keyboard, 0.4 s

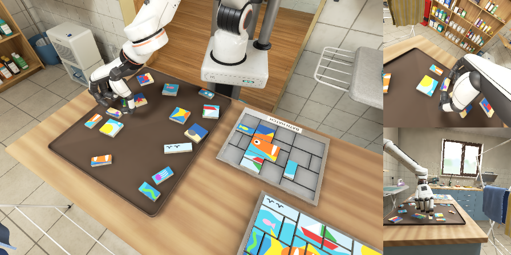R -253 494 473, -6 99 -16, -92 1 40, 31, tips 23 30 158, 23 102 159, 9 61 105, -14 57 93, -30 56 84. Base. Camera 526, 0 78 63, 100 0 0

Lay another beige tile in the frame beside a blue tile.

> a11 f7 w2 e2 x1
